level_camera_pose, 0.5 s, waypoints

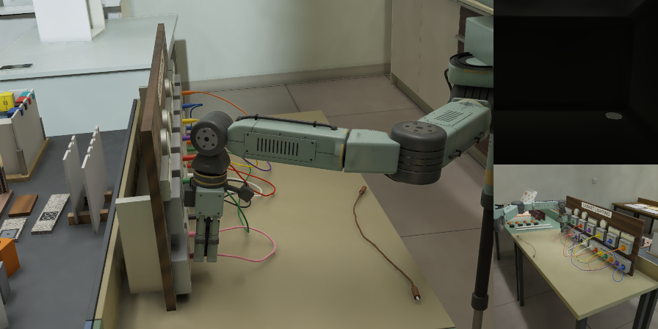R -127 661 1085, -15 99 -1, -10 0 100, 22. Base. Camera 723, -3 41 91, 100 7 0
R468665521485599499490500600022 B500500500

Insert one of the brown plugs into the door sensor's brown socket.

R471659521
